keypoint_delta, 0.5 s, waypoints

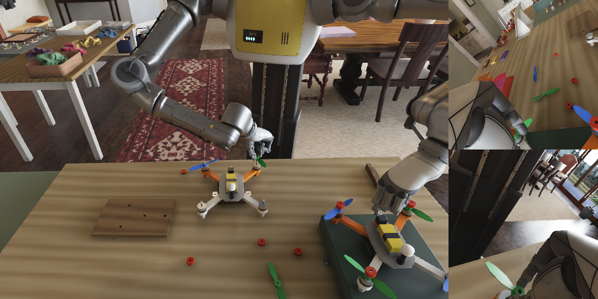R 104 613 790, 0 100 1, 83 0 56, 3, tips 16 37 134, 17 63 136, 7 49 68, -12 47 60. L 361 495 432, 0 100 0, 88 0 47, 15, tips 15 -29 134, 16 -72 136, 7 -47 80, -11 -43 71. Base. Camera 1532, -2 59 80, 100 3 0

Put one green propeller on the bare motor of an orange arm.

R498509500510501502498500502t501512497i502488496m500500500r500500500 L500500500496500498504500502t500500500i500501500m500500499r500500500 B500500500
